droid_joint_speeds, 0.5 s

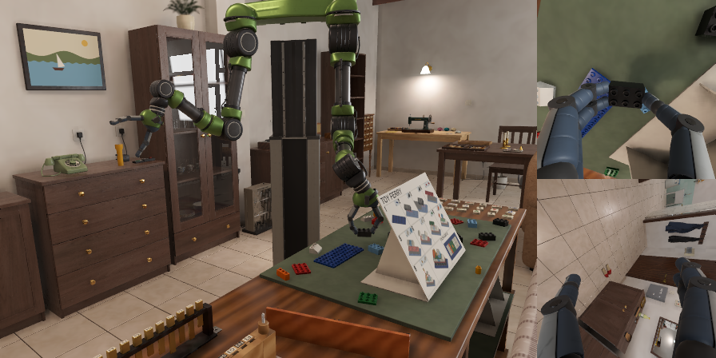R joints 44 7 120 0 -109 1, 466 -593 1216, 61 -60 -52, 36 -38 85, 126, tips 0 -75 146, 12 74 147, -12 74 147. L joints 0 6 71 -39 -80 -82, 489 284 882, 1 -2 -100, 1 100 -2, 41, tips 0 29 145, 12 -29 147, -12 -30 146. Torso joints 844. Base. Camera 1843 134 1350, -97 -14 -20, -13 99 -3

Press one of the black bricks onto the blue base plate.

[0.00, 0.00, 0.00, 0.00, 0.00, 0.00, 0.00, 0.000, 0.000, 0.000, 0.000, 0.000, 0.000, 0.000, 0.000, 0.000, -0.24, 0.16, -0.31, -0.05, 0.57, -0.49, 0.79, 0.000, 0.000, 0.000, 0.000, 0.000, 0.000, 0.000, 0.000, 0.000, 0.000, 0.000, 0.000, 0.000]
